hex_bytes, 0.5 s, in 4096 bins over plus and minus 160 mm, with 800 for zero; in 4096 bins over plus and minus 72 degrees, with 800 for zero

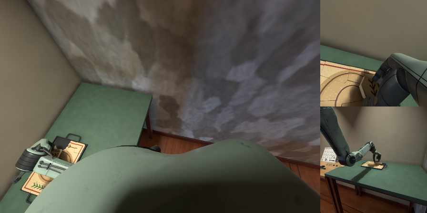R -586 786 175, 0 100 -1, -74 1 68, 30, tips 20 22 148, 19 89 150, 8 54 76, -14 52 67. Base. Camera 849, 0 85 53, 100 0 0

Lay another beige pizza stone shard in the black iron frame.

554A0E8C080280B938DE7800800800800800800800800800800800800800800800
